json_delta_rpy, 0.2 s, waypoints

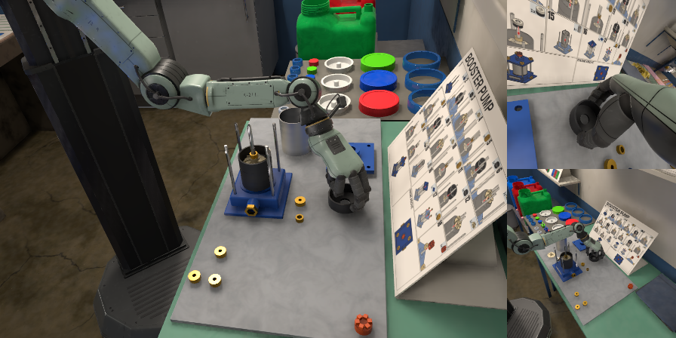R 573 439 845, -1 0 -100, 100 0 -1, 73, tips 19 11 149, 31 103 150, 8 104 150, -13 50 72. Base. Camera 1186 -53 1548, -73 31 -61, 48 87 -13

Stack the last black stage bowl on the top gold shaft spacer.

{"arm": {"position": {"x": -0.3, "y": -0.2, "z": 4.3}, "grip": 0.51, "thumb": {"thumb_x": 0.8, "thumb_y": 15.9, "thumb_z": -0.9}, "index": {"index_x": -0.8, "index_y": -8.6, "index_z": 0.0}, "middle": {"middle_x": 0.0, "middle_y": -8.7, "middle_z": -0.9}, "ring": {"ring_x": 0.0, "ring_y": 0.8, "ring_z": -2.6}}, "base": {"forward": 0.1, "left": 0.0, "turn_left": 0.0}}
